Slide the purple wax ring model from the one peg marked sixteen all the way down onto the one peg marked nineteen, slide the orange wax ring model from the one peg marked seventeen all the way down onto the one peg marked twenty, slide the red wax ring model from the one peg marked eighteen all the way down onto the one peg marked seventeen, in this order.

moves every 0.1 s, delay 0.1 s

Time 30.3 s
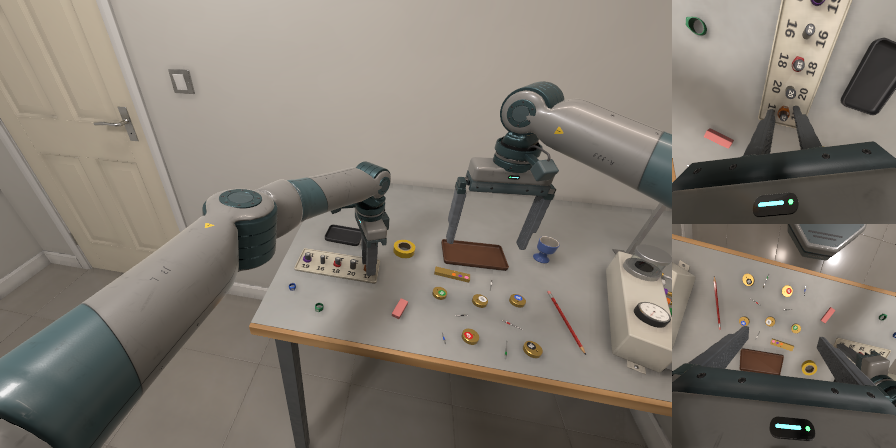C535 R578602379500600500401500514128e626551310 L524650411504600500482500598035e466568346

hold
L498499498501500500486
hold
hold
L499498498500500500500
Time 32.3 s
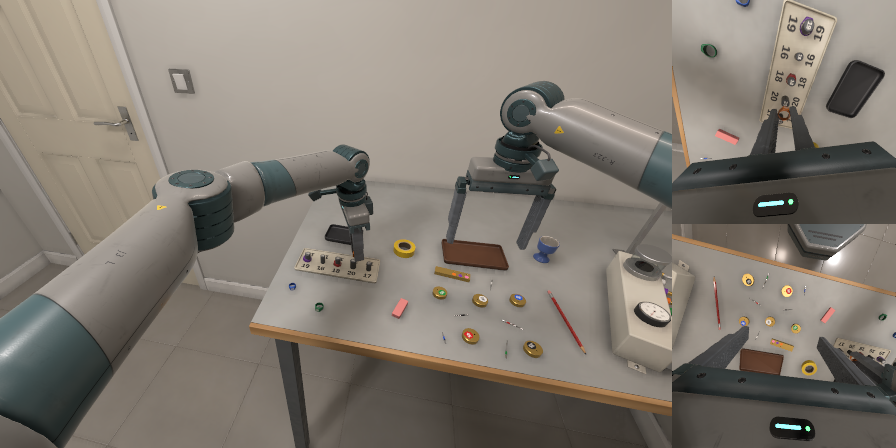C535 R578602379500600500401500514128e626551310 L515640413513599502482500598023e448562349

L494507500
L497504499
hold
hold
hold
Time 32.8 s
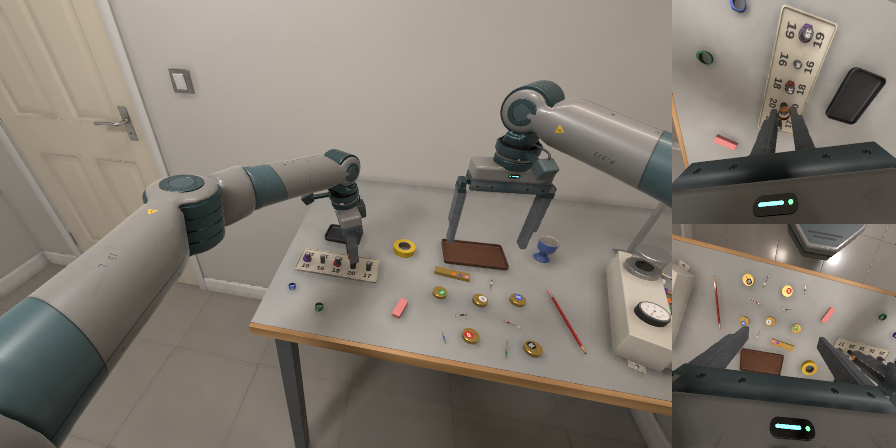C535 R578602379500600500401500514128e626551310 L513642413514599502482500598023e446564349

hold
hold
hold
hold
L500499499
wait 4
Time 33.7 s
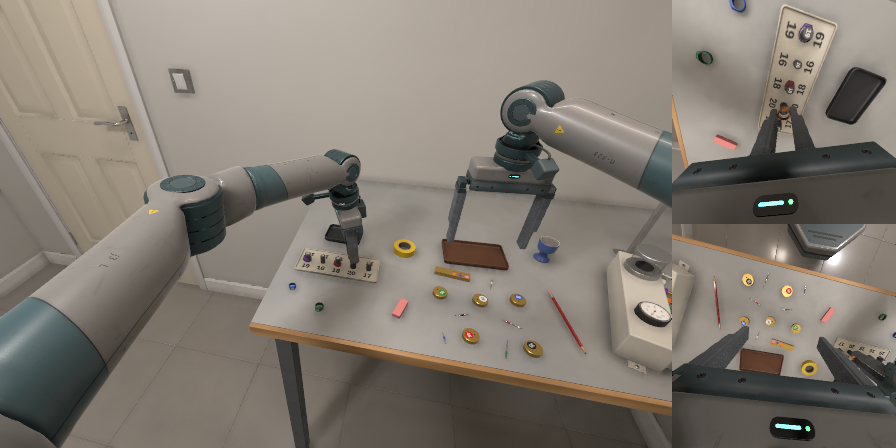C535 R578602379500600500401500514128e626551310 L514642413514599502482500598023e446564349

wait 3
L499500498
L499501498
L499503498
L499505499
L499508499
L499510498
L499512498
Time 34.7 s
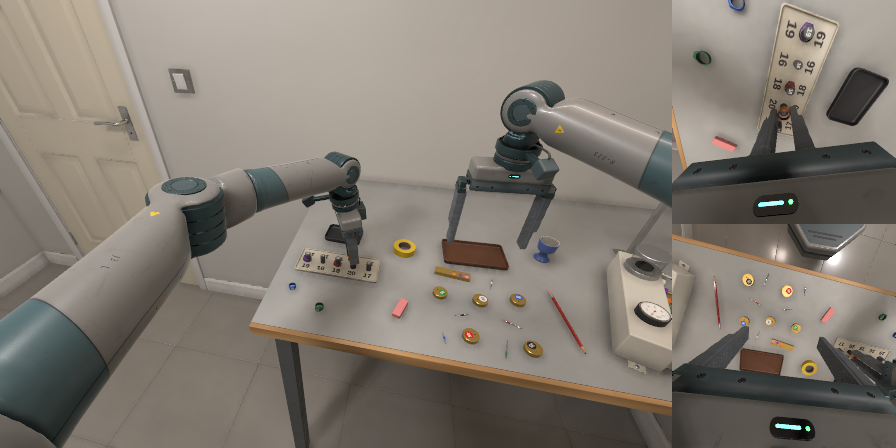C535 R578602379500600500401500514128e626551310 L514644413514599502482500598023e447565349

L499513498501500500500
L499511499
L499508499
L499505499
hold
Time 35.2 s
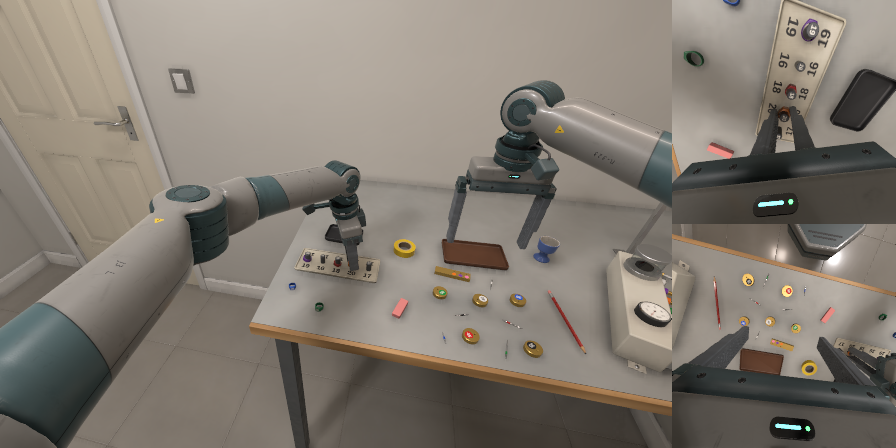C535 R578602379500600500401500514128e626551310 L513649413514599503482500598023e447568349

hold
hold
L499499498500500500512
hold
hold
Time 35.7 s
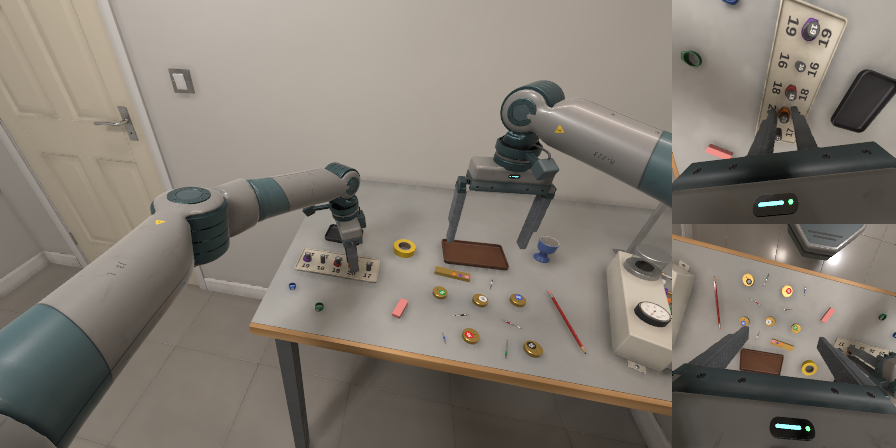C535 R578602379500600500401500514128e626551310 L513650413514599503482500598035e447568349

hold
L499493499
L499486499
L497474499
L494467500
L482469503499500505500e504480501
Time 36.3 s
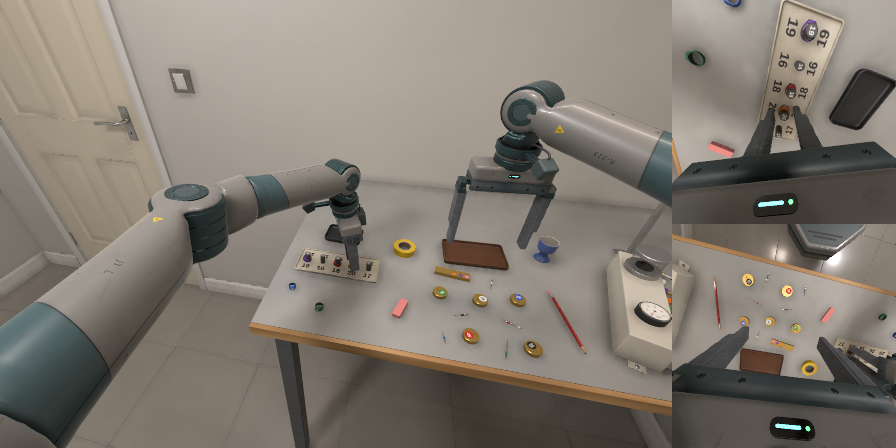C535 R578602379500600500401500514128e626551310 L513646413514599503482500598035e445565349

L471478505498500509500
L470494505498500509500
L476505504
L485510501499500503500
L491509500
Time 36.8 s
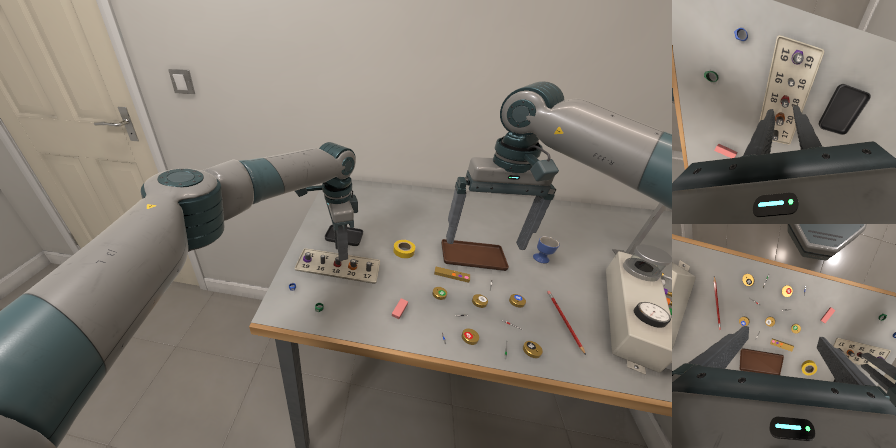C535 R578602379500600500401500514128e626551310 L505641415505600501482500598035e446562349

L496505499
hold
hold
hold
hold
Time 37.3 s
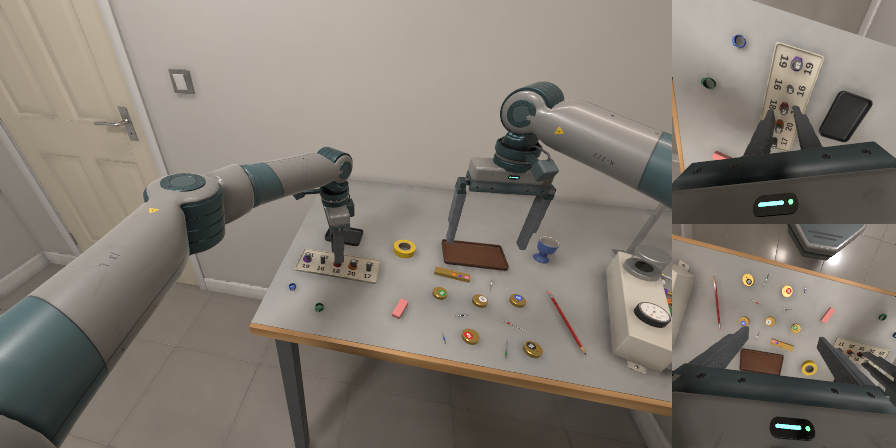C535 R578602379500600500401500514128e626551310 L503643415504600501482500598035e446563349

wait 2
L499503498
L499508498
L499514499
L500516499
L499515499
L499512498
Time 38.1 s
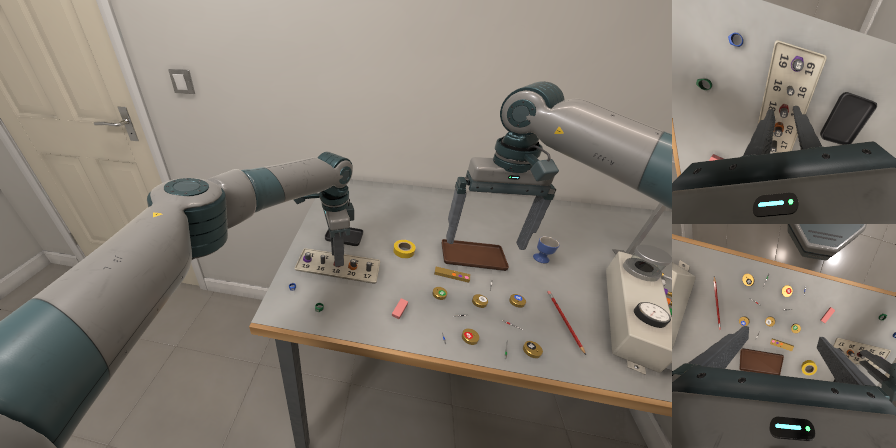C535 R578602379500600500401500514128e626551310 L503648416504600500482500598035e448566349

L499507498
L500504498
L500502498
hold
hold
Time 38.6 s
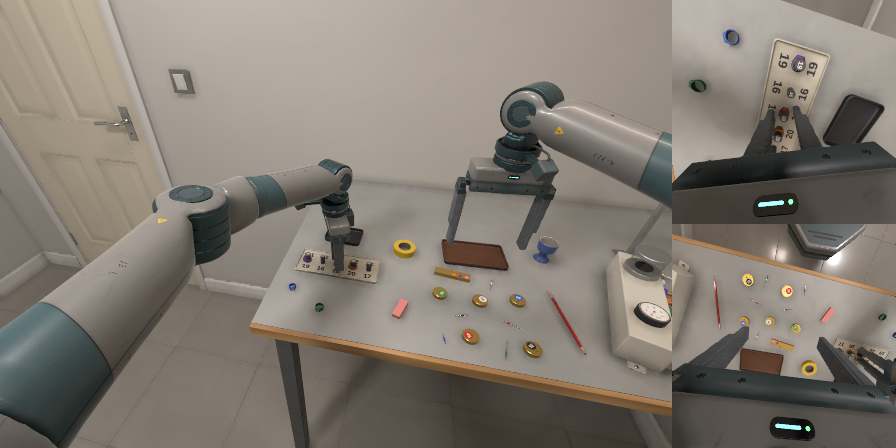C535 R578602379500600500401500514128e626551310 L503651415504600501482500598035e448568349

L499499499500500500483
hold
hold
L499499498
hold
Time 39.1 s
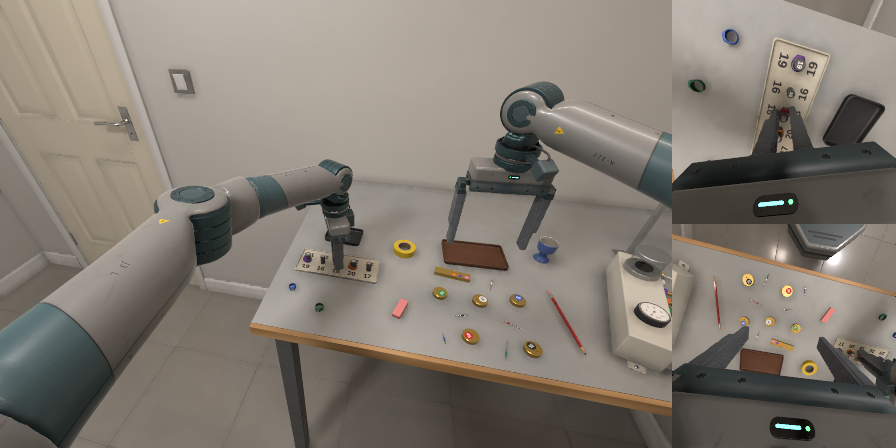C535 R578602379500600500401500514128e626551310 L503651416504600500482500598020e448568348

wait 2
L499494498
L499488498
L499480498
L499475498
L503474497e503485500
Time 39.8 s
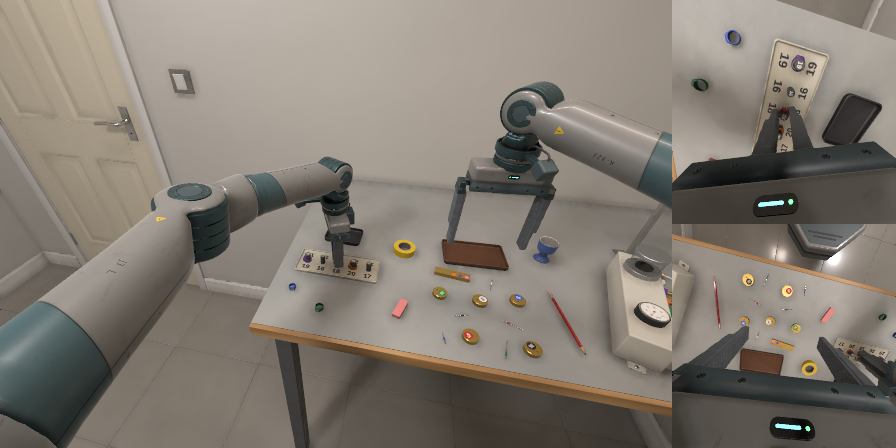C535 R578602379500600500401500514128e626551310 L503648415504600501482500598020e447566349

L510476496501500499500
L523483493501500497500
L536490490501500495500
L544496488501500493500
L546499488501500493500
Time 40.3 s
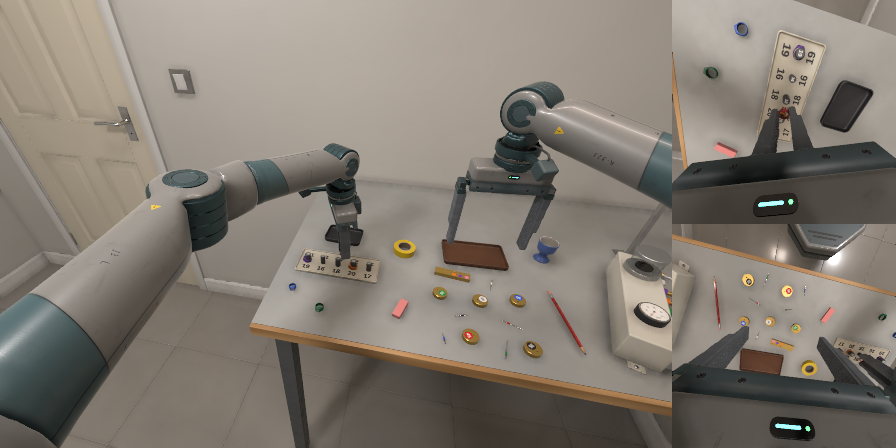C535 R578602379500600500401500514128e626551310 L509640414507600502482500598020e448562349

L537502490501500494500
L526505492
L515507495
L506507497
L501505498
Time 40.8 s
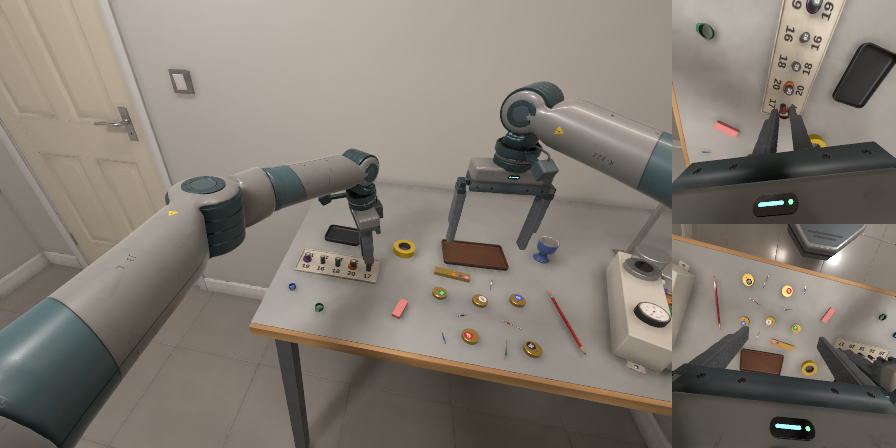C535 R578602379500600500401500514128e626551310 L523642411513599502482500598020e454564348

hold
L499500498
hold
hold
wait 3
L499500499501500497500
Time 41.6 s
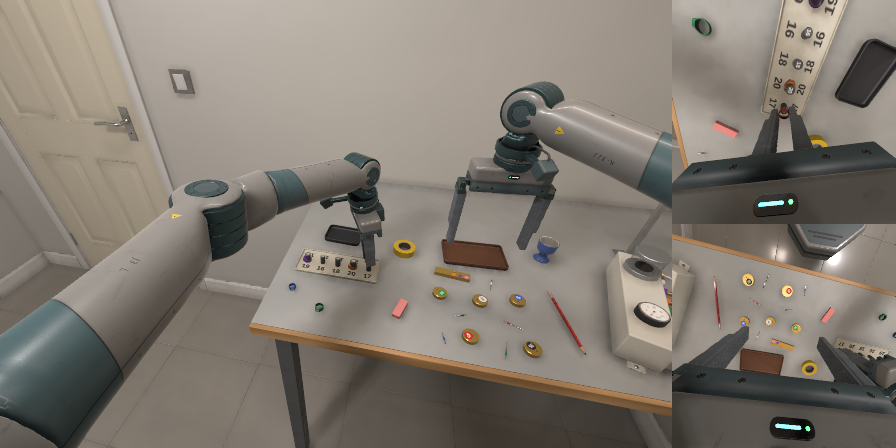C535 R578602379500600500401500514128e626551310 L524643410514599502482500598020e455565348

L499501499501500495500e491504500
L499503499501500495500
L498504499
L499507499
L499510498
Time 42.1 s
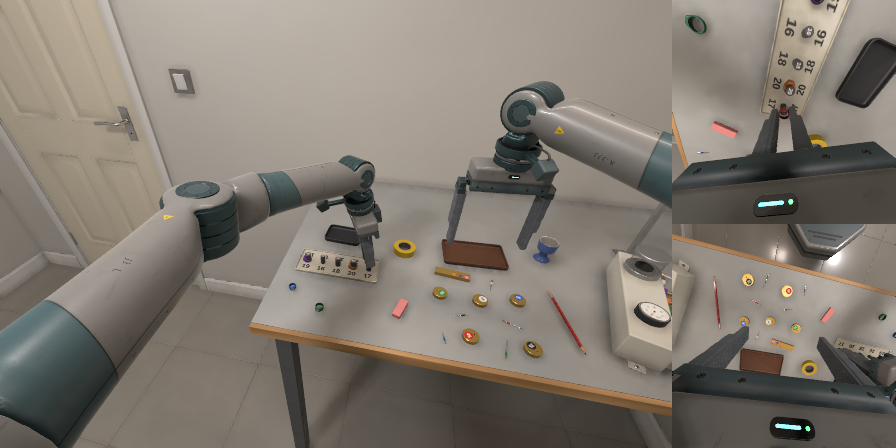C535 R578602379500600500401500514128e626551310 L524645411518598503482500598020e451566348

L499513498
L499514498
L499512499
L499508499
hold
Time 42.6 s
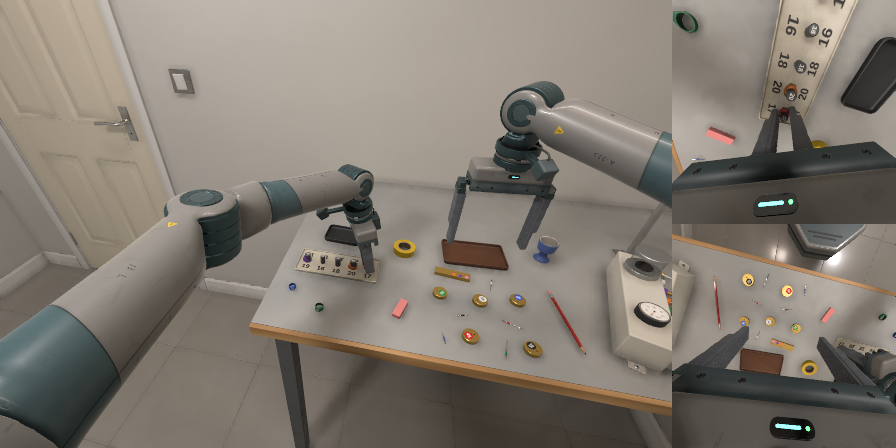C535 R578602379500600500401500514128e626551310 L524650411518598503482500598020e452569348

hold
hold
hold
L499499498500500500514
hold
hold
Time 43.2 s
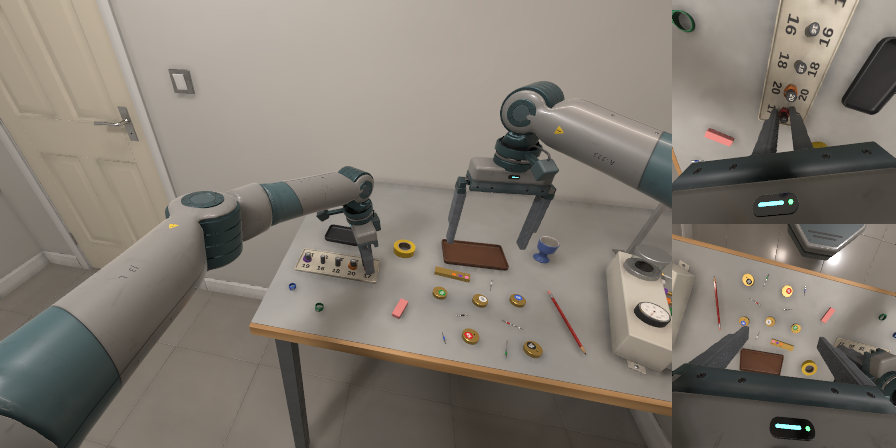C535 R578602379500600500401500514128e626551310 L524650411518598503482500598034e452570348

hold
L499496499
L499491499
L499482499
L499471498e500484502
L498463496e495479502
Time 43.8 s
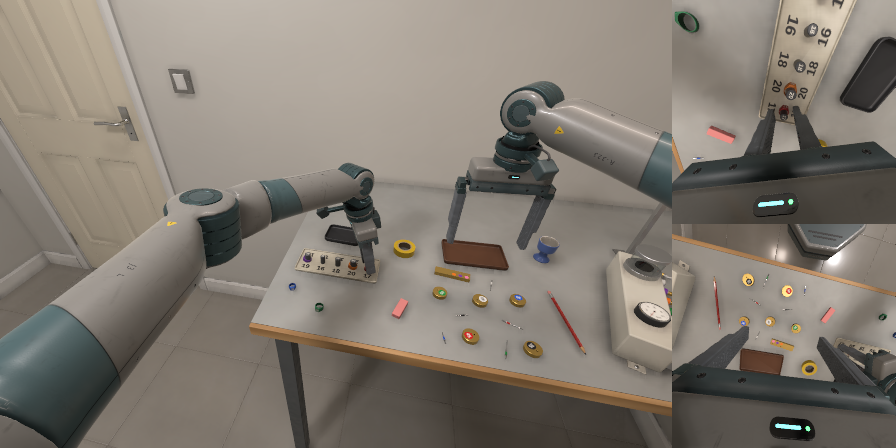C535 R578602379500600500401500514128e626551310 L524646410518598503482500598034e451567348

L495459493e491476503
L491457487
L485457479
L481459472
L477462468
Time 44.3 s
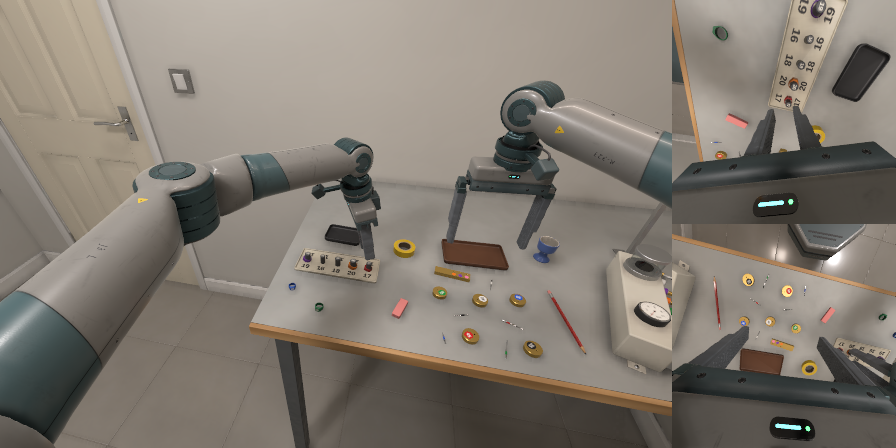C535 R578602379500600500401500514128e626551310 L521630405518598504482499598034e441557349

L479469469
L483476474e472486497
L488485481e484489498
L493491489e493494499
hold
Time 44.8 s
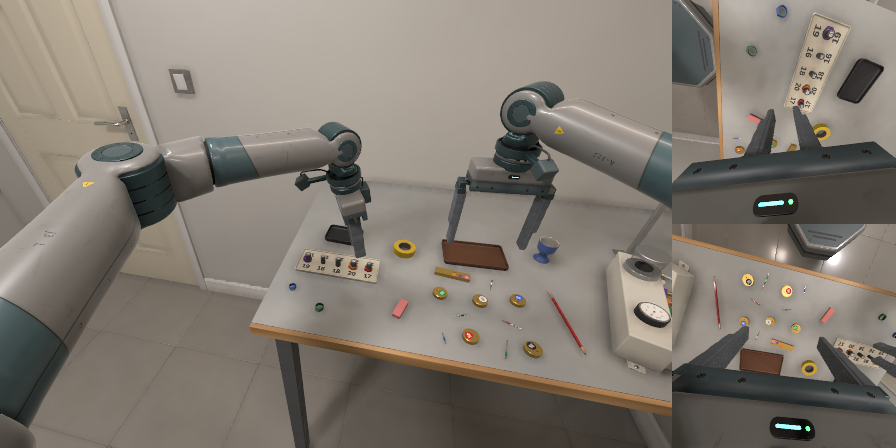C535 R578602379500600500401500514128e626551311 L515620396518598504482499598034e429550349

hold
hold
hold
hold
hold
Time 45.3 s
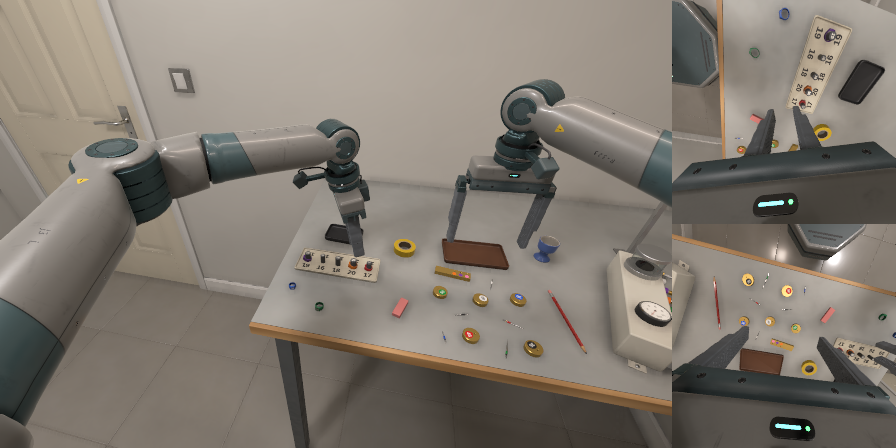C535 R578601379500600500401500514128e626550310 L514620396518598503482500598034e429550349

hold
hold
hold
hold
hold
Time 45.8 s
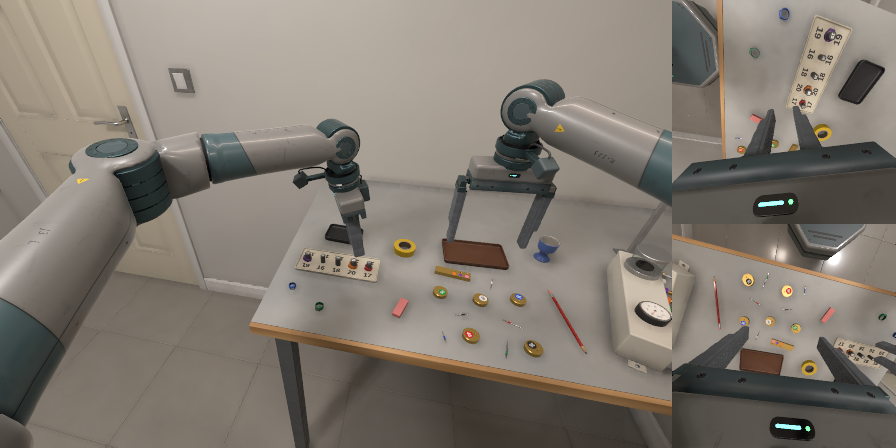C535 R578601379500600500401500514128e626550310 L514620396518598503482500598034e429550349

done
